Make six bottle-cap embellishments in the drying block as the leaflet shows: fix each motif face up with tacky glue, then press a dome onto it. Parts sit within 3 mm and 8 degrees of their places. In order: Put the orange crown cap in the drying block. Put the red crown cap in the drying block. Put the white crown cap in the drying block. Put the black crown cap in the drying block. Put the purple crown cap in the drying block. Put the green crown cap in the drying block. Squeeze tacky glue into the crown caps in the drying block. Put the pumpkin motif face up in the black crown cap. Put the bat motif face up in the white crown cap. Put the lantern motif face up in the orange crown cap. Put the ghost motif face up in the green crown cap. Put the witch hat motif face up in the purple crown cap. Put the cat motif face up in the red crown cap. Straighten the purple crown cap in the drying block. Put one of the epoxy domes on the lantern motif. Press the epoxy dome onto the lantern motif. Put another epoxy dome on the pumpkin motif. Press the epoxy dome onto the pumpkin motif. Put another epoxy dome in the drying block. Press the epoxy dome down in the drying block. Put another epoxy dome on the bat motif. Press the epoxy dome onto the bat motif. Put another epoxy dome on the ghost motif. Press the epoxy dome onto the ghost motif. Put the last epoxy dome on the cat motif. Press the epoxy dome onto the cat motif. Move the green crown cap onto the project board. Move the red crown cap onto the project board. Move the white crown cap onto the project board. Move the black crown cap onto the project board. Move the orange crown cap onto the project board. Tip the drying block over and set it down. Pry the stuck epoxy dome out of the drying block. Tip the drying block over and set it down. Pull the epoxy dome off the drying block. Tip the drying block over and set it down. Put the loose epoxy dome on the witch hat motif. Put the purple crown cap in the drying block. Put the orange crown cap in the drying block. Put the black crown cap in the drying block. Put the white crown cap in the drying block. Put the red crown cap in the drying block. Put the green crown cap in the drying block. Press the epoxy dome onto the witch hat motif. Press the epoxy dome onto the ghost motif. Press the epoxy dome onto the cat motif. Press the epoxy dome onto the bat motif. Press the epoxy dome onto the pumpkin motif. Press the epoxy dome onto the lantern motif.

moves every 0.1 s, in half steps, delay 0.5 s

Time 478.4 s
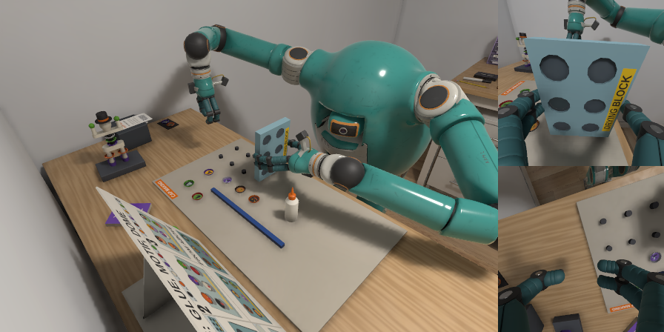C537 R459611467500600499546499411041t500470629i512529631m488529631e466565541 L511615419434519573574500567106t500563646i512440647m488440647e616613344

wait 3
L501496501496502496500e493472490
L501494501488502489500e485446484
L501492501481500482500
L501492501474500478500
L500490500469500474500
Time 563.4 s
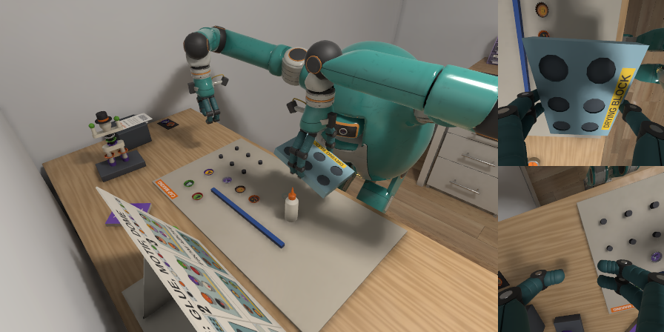C537 R459611468500600500546500411042t500470630i512529630m488529631e466566541 L536603391500600500574500567106t500562646i512439647m488440647e593553348

L567500428e588508514
L557498439e573506516
L546498450e556502517
L533498465
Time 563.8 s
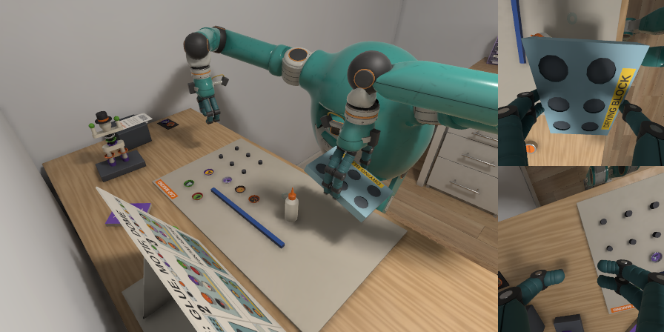C537 R459611468500600500546500411042t500470630i512529630m488529631e466566541 L552604373500600500574500567106t500562646i512439647m488440647e617556343

L518494478
L508492491
L501494499
hold
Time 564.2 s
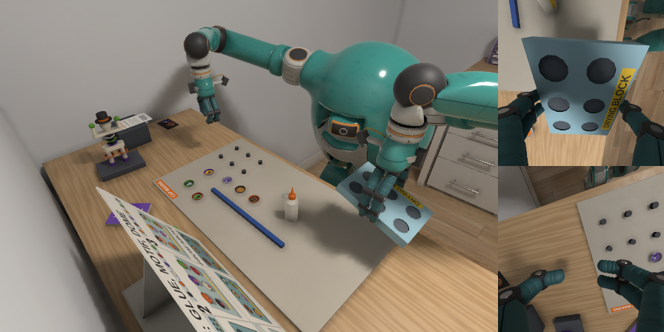C537 R459611468500600500546500411042t500470630i512529630m488529631e466566541 L567605357500600500574500567106t500562646i512439647m488440647e640558347

hold
R512504487500498500500t500504500i500496501m500495500
R526510469500496500500t500512500i500488501m500488500
R548520446500494500500t500512500i500488500m500488500
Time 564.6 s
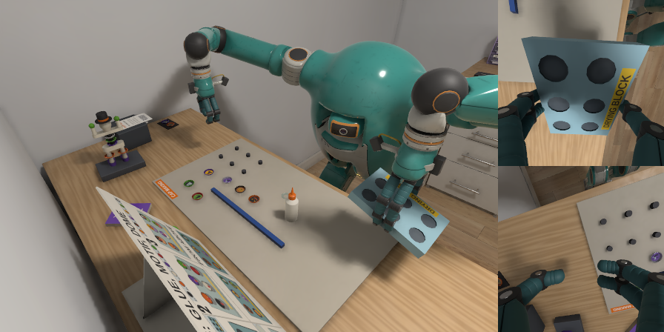C537 R459611468500600500545500411042t500470630i512529630m488529631e466566541 L570605354500600500574500567106t500562646i512439647m488440647e643559348

R567526426500490500500t500509500i500493500m500495500
R578530411499488501500t500502500m500498500e467526398
R580532408499488501500t500495499i500498499m500498499e476522385
R580532408500488500500t500497500i500497500e485524379
R582532407499488499500t500499499i500499499m500499499e495526377
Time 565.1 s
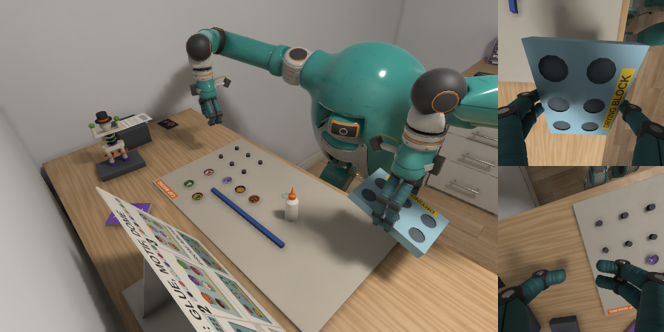C537 R463612463500600500547500412029t500477630i512523631m488522631e463568534 L570605354500600500574500567106t500562646i512439647m488440647e643559348

R582532407499490499500t500503499i500498499m500498499
R583532408499490499500t500502500i500499500m500500501
R580530408497488500500t500503499i500498500m500498500
R580532408497488500500t500503501i500500501m500499501
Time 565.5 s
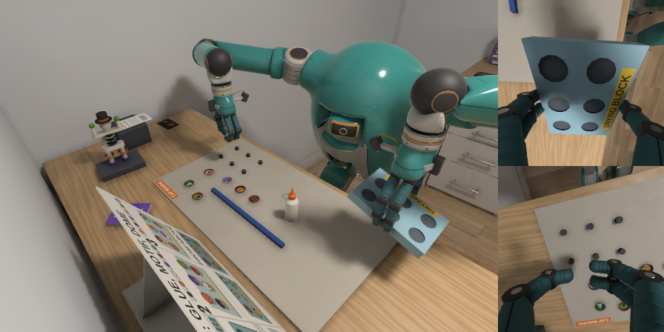C537 R480619443499600501555501416021t500479630i512518631m488518631e457574509 L570606354500600500574500567106t500562646i512439647m488440647e643559348

R581532411500488500500t500502500i500499500m500499500
R575528417500488500500i500500501e551512405
R555520439497492500500e542506432
R533512462497496500500e527504459
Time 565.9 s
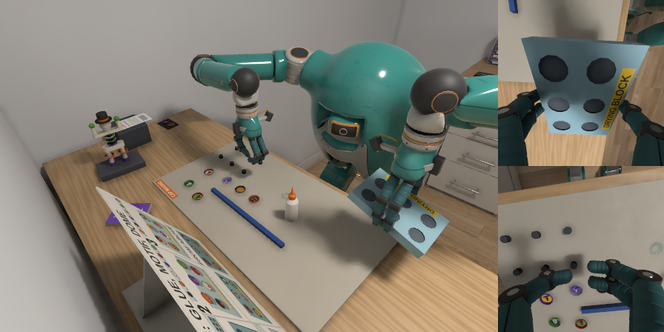C537 R498626422500600501562501421018t500481629i512516630m488516630e461579482 L570605354500600500574500567106t500562646i512439647m488440647e643559348

R515508484
hold
Ri500500499
hold
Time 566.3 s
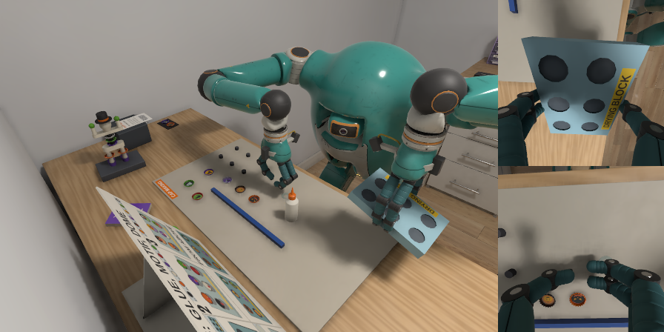C537 R515633403499600501568501427015t500483629i512515631m488515631e471582461 L570605354500600500574500567106t500562646i512439647m488440647e643559348

R500502500t500497501i500504500m500504500
R500512500t500497500i500504500
R500522500501498501500
R500520503
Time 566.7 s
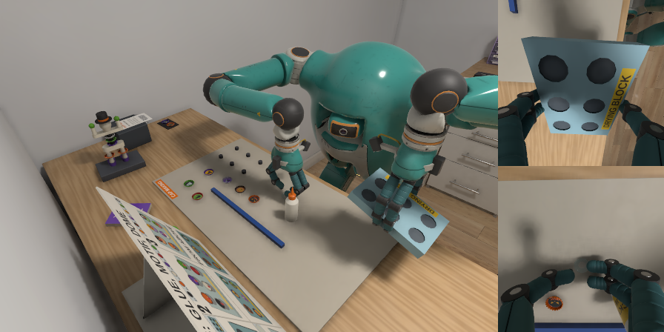C537 R518634400499600501569501428015t500483629i512515631m488515631e473583459 L570605354500600500574500567106t500562646i512439647m488440647e643559348

R501514501
R500514500
R500516500
R499512501 Lt500473501m500526501
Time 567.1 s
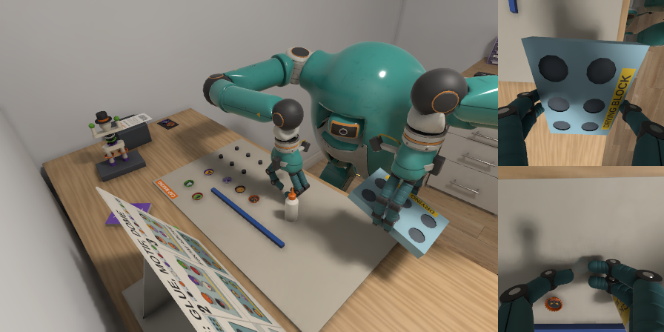C537 R518636400499600500569501428020t500481629i512518631m488518631e473584459 L570605354500600500574500567106t500562646i512439647m488440647e643559348

Rt500500501
L500494500
Ri500501502m500501502
Rt500504501i500497501m500497501
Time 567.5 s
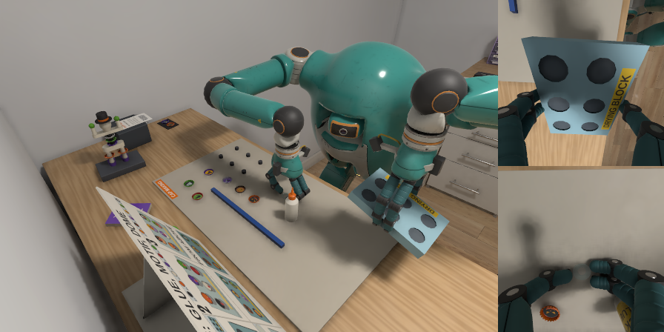C537 R518639400499600501570501428021t500480629i512519630m488519630e473586458 L570605354500600500574500567106t500562646i512439647m488440647e643559348

Rt500505501i500496501m500496501
R499512501
Rt500499500i500500501m500500501
Rt500501499i500498500m500499500
Rt500502499m500498500
R496512504i500498500m500498500
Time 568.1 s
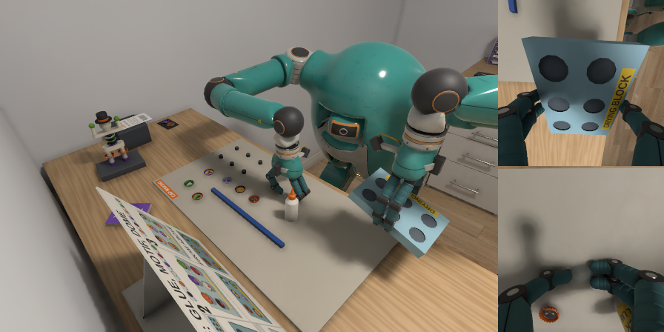C537 R518639400499600500570501428020t500481629i512518630m488518630e473586459 L570605354500600500574500567106t500562646i512440647m488440647e643559348

hold
hold
hold
R496500504
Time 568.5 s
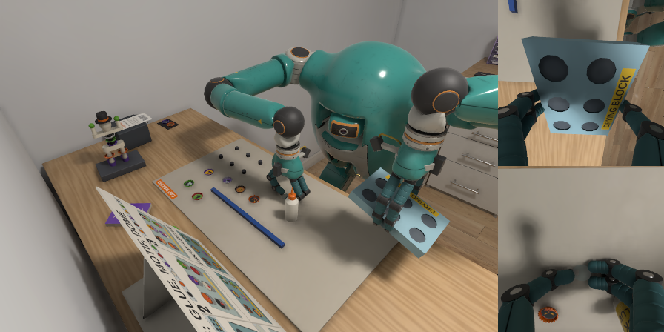C537 R518639399499600500570501428016t500483628i512516629m488517629e473586458 L570605354500600500574500567106t500562646i512440647m488440647e643559348

R496492504
R497484503
R500478500
R500476500499500499500
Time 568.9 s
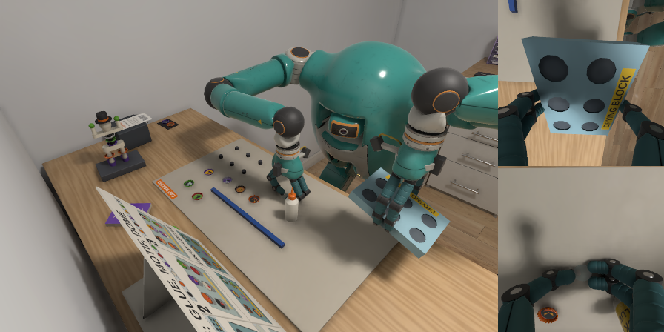C537 R518639399499600500570501428015t500484628i512516629m488516629e473586459 L570605354500600500574500567106t500562646i512440647m488440647e643559348

R501476501497500497500
R500484503
hold
hold
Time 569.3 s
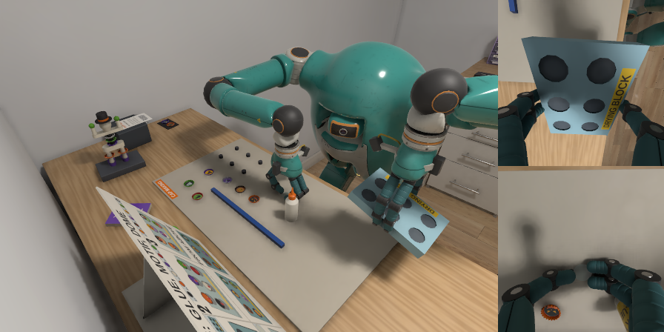C537 R518637400499600501570501428014t500484628i512515630m488516630e473585459 L570605354500600500574500567106t500562646i512440647m488440647e643559348

R500500500
R500496500
R500474500
R499450501 L497494503
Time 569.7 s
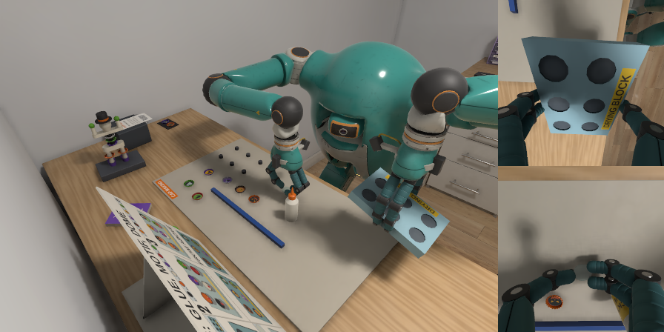C537 R518633400500600500570500428014t500484628i512515630m488516630e472583459 L570605354500600500574500567106t500562646i512440647m488440647e643559348

R491438513500502500500 L489494512
R478442529 L481492523
R459464552501504501500e469478551 L465490541
R446490573501506501500e457490575 L451490555
R436500586501508499500e452498595 L441490566
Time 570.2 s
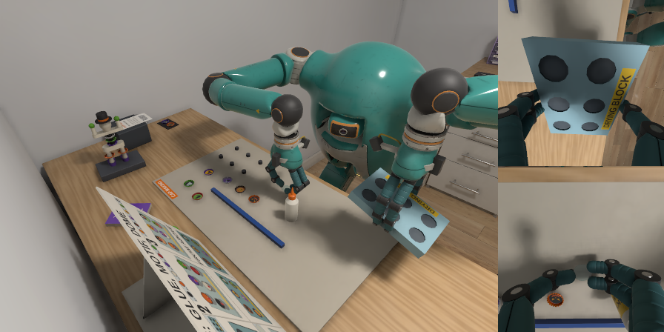C537 R518629400500600499570499428014t500484628i512515630m488516630e472580459 L570605354500600500574500567106t500562646i512440647m488440647e643559348

R432500590501508499500 L436488571
R435500590500506500500 L434486573e401486495
R434500588501506501500 L433488574500500500500e400482502
R434500588501506501500 L432492576499500499500e394482511
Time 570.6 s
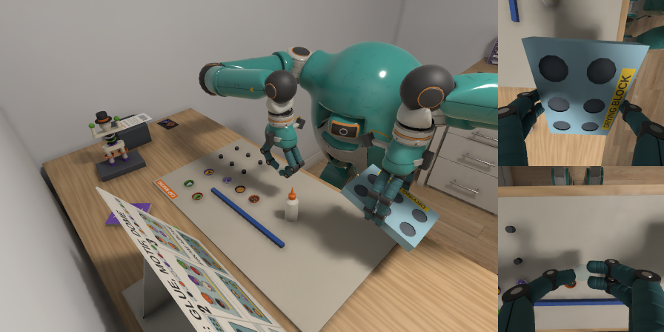C537 R511619408500600500568500426014t500484628i512515630m488515630e466575470 L564605360500600500574500567106t500562646i512440647m488440647e634558345

R435500587501506499500 L430496577497500497500e389484519
R436500586501506499500t500500501 L430498577496502496500e385486529
R442500580501506501500 L430502577494502495500e385486541
R457502561501506501500t500501500 L433516574491500492500e383492552
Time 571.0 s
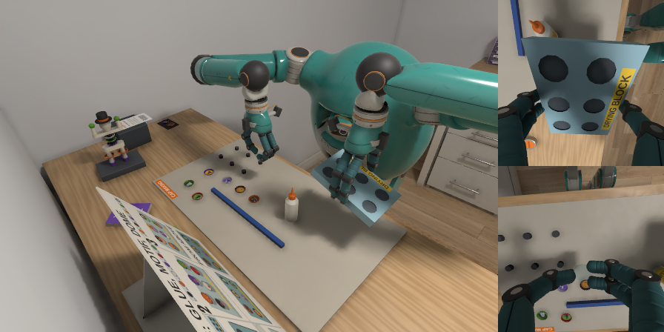C537 R497619428500600499564499423014t500484628i512515630m488515630e458575494 L550603376500600500574500567106t500563646i512440647m488440647e613555343

R474498536m500499500 L439532569487500491500e389502557
R488500516 L450552557485500489500e401510558
R496500504 L462568544485500486500e417520554
Ri500499500 L475574529484500488500e434528545
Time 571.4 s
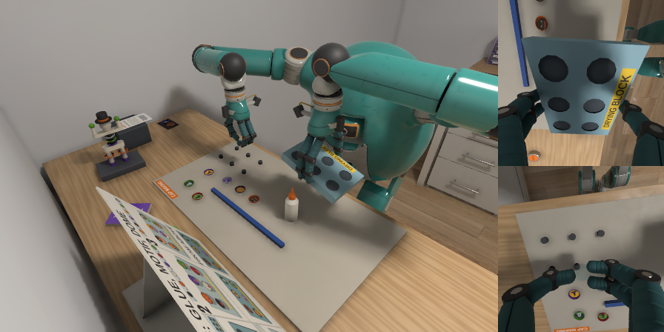C537 R482619447500600500560499420014t500484629i512515630m488515630e458573519 L534604393504600497574499567106t500563646i512440647m488440647e587553350

L486572517485500489500e449534534
L493556507491502492500e465526525
L497544503494502495500
L501530501497500497500
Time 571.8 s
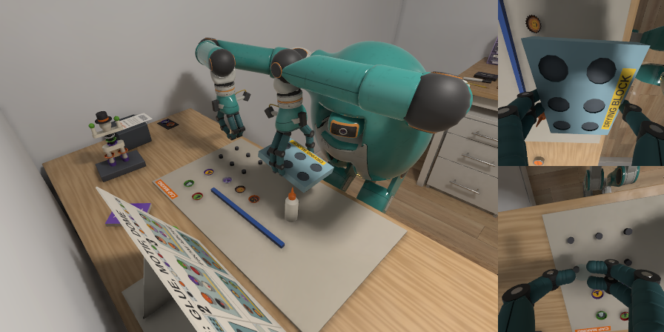C537 R477619454500600500558500419014t500484629i512515630m488515630e459572526 L522614407512598487574499567106t500563646i512440647m488440647e565555362

L501516501
L501506501
L500502500
hold
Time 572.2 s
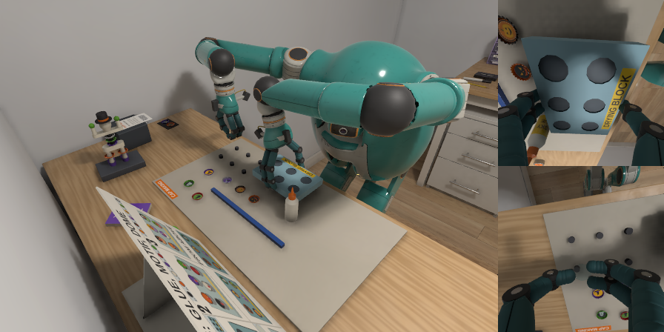C537 R477619454500600500558500419014t500484629i512515630m488515630e459572526 L519629410520595478574499567106t500562646i512440647m488440647e556562368

L500500500
hold
hold
L500494500500500500500
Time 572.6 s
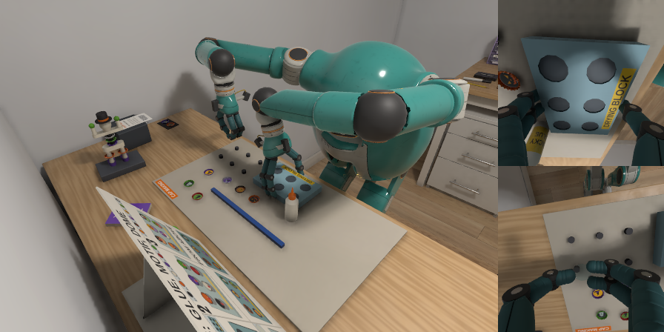C537 R477619454500600500558500419014t500484629i512515630m488515630e459572526 L519634410521595477574500567106t500563646i512440647m488440647e556564368

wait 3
L500500500t500484502i500514502m500515502
Lt500497500i500502500m500503500
Lt500501500i500499500m500499500
Lt500502500i500497500m500497500
Lt500503500i500496500m500496500
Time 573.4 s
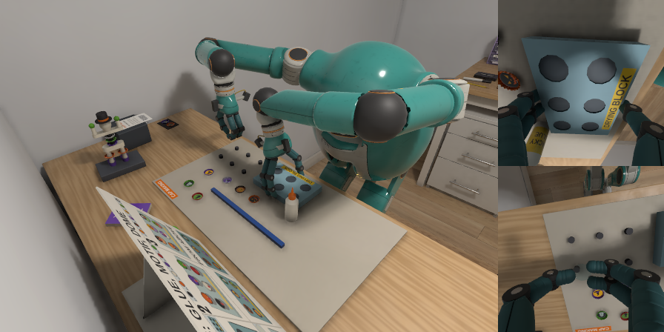C537 R477619454500600500558500419014t500484629i512515630m488515630e459572526 L519634410520595477574500567107t500563646i512440647m488440647e556564368

Lt500505500i500494500m500494500
Lt500507500i500493500m500493500
Lt500505500
Lt500502500i500497500m500497500
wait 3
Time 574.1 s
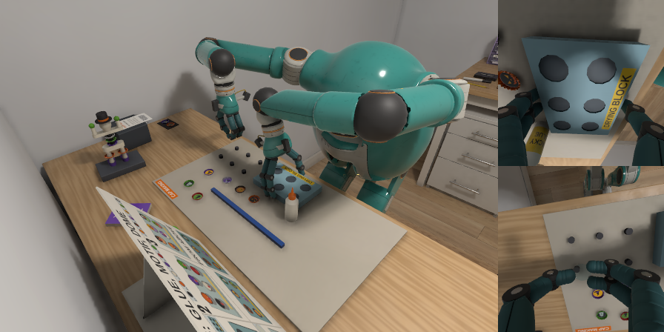C537 R477619454500600500558500419014t500484629i512515630m488515630e459572526 L519634410521595477574500567119t500569645i512433646m488433647e556564368

L499498501
L497494503
L496486504
L495474506499500499500
L492464509
L490460510
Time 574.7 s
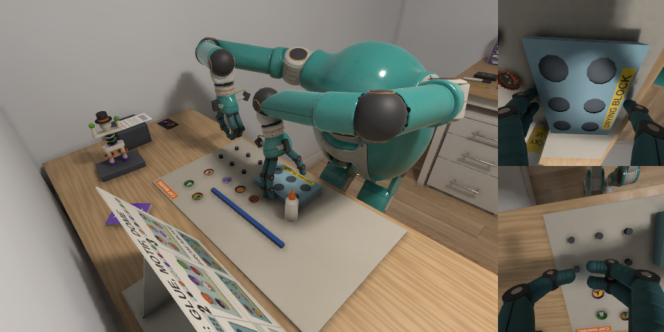C537 R477619454500600500558500419014t500484629i512515630m488515630e459572526 L519634410521595477574500567126t500572645i512429646m488429647e556564368

L493460507
L496460504
R506500497 L501454496501498501500
R517502488 L511438483501496501500e529454489
